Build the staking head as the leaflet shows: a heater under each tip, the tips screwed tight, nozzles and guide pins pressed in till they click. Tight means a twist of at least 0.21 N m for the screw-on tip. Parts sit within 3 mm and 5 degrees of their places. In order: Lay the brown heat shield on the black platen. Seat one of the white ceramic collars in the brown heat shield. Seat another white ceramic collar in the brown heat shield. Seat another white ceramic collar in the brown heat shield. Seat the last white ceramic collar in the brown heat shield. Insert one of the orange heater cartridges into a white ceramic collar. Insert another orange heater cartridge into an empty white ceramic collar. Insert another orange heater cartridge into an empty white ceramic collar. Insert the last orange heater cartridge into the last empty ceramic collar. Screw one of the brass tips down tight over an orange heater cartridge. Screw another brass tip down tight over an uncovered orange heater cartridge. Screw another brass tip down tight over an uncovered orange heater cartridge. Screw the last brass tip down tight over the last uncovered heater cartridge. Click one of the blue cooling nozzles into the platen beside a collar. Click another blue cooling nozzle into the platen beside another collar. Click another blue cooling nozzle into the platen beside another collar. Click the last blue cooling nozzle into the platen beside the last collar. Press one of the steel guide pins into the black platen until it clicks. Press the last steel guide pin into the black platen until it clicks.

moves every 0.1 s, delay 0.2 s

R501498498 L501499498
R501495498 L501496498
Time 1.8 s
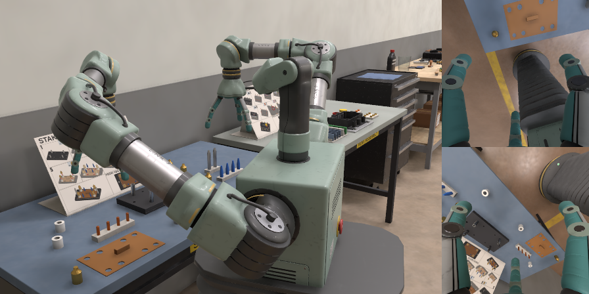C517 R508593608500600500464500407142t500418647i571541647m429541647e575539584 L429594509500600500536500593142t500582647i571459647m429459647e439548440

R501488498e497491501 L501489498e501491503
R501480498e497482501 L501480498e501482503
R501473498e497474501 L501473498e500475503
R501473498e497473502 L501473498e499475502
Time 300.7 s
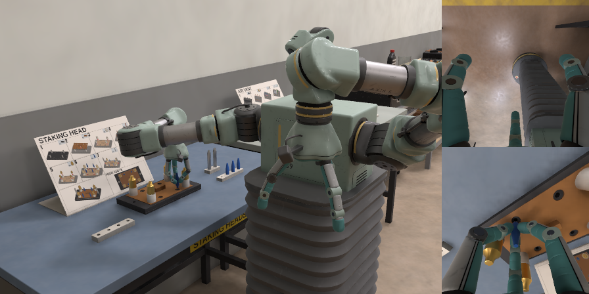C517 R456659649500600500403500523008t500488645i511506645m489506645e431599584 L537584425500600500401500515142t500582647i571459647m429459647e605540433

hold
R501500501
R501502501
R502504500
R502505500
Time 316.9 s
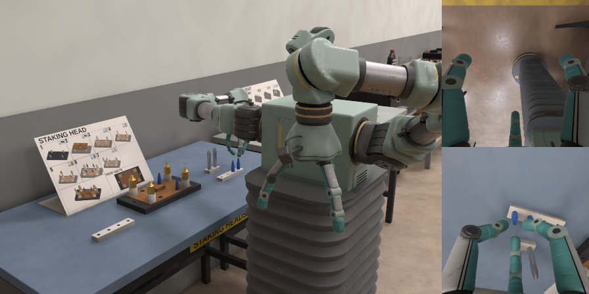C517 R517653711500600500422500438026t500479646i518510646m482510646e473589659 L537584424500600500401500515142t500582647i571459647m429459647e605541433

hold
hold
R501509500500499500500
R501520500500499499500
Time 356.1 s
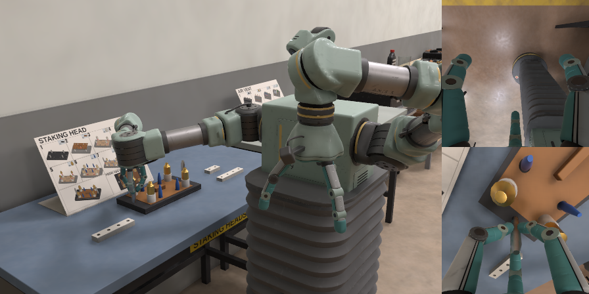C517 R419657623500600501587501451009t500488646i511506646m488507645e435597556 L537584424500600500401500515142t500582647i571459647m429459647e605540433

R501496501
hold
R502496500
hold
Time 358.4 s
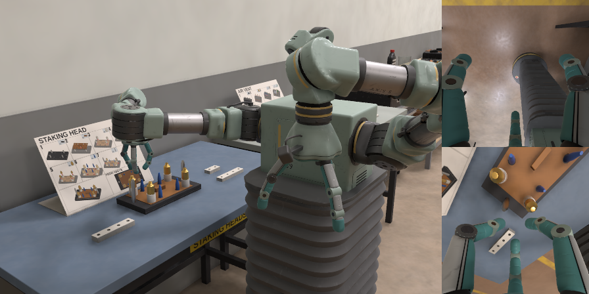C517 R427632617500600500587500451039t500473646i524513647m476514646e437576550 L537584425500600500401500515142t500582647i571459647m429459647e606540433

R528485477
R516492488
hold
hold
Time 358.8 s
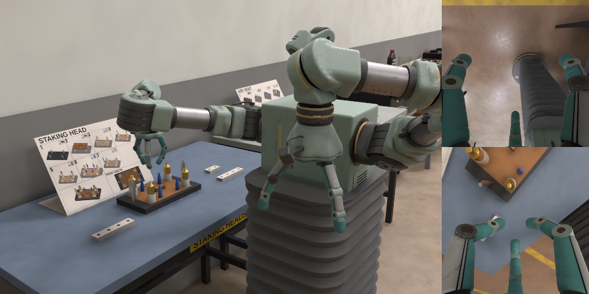C517 R440625606500600500588501452040t500472646i524514647m476514646e444566537 L537584424500600500401500515142t500582647i571459647m429459647e606540433

hold
hold
hold
hold
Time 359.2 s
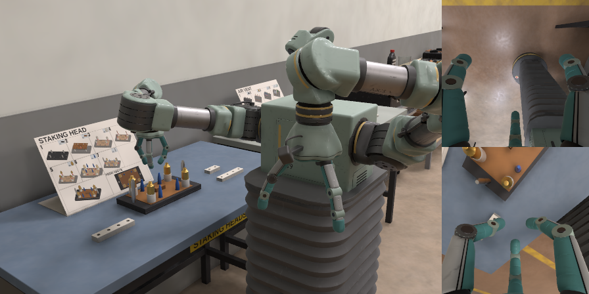C517 R440625606500600500588500452040t500472646i524514647m476514646e445566537 L537584424500600500401500515142t500582647i571459647m429459647e606540433

hold
hold
hold
hold
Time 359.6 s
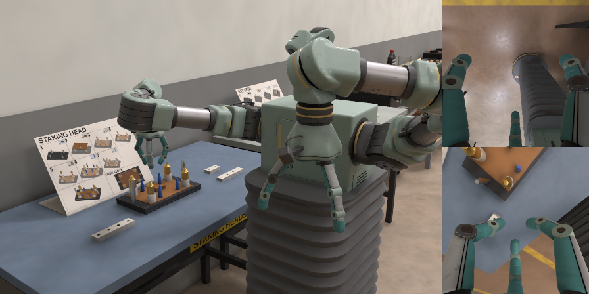C517 R440625606500600500588500452040t500472646i524514647m476514646e445566537 L537584424500600500401500515142t500582647i571459647m429459647e606540433

hold
hold
hold
hold
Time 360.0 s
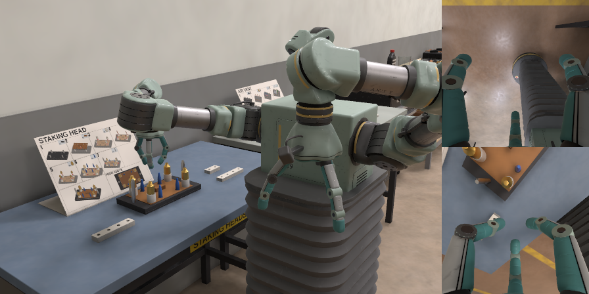C517 R440625606500600500588500452040t500472646i524514647m476514646e445566537 L537584424500600500401500515142t500582647i571459647m429459647e606540433

done
